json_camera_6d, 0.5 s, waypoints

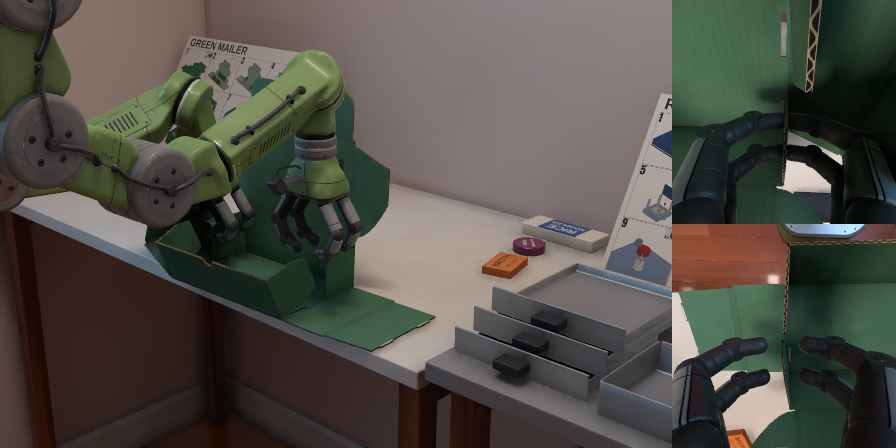R -28 43 1426, 1 94 33, -75 -21 63, 29, tips 18 -22 130, 18 22 131, -18 22 130, -18 -23 130. L -182 19 1632, 20 83 52, -75 -21 63, 0, tips 18 8 130, 18 -6 130, -18 -6 131, -18 8 130. Base. Camera 1373, -1 -94 -33
{"right": {"position": [-0.028, 0.043, 1.426], "rotation": [-0.664, 0.249, -0.705, -0.748, -0.212, 0.629], "gripper": 0.029, "thumb": [0.018, -0.022, 0.130], "index": [0.018, 0.022, 0.131], "middle": [-0.018, 0.022, 0.130], "ring": [-0.018, -0.023, 0.130]}, "left": {"position": [-0.182, 0.019, 1.632], "rotation": [-0.634, 0.515, -0.577, -0.746, -0.211, 0.632], "gripper": 0.000, "thumb": [0.018, 0.008, 0.130], "index": [0.018, -0.006, 0.130], "middle": [-0.018, -0.006, 0.131], "ring": [-0.018, 0.008, 0.130]}, "base": [0.000, 0.000, 0.000]}

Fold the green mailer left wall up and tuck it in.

{"right": {"position": [-0.031, 0.076, 1.436], "rotation": [-0.670, 0.246, -0.700, -0.742, -0.215, 0.635], "gripper": 0.020, "thumb": [0.018, -0.018, 0.130], "index": [0.018, 0.017, 0.131], "middle": [-0.018, 0.017, 0.130], "ring": [-0.018, -0.019, 0.130]}, "left": {"position": [-0.183, 0.019, 1.632], "rotation": [-0.634, 0.517, -0.575, -0.746, -0.212, 0.632], "gripper": 0.000, "thumb": [0.018, -0.008, 0.118], "index": [0.018, 0.022, 0.102], "middle": [-0.018, 0.022, 0.105], "ring": [-0.018, -0.022, 0.106]}, "base": [0.000, 0.000, 0.000]}
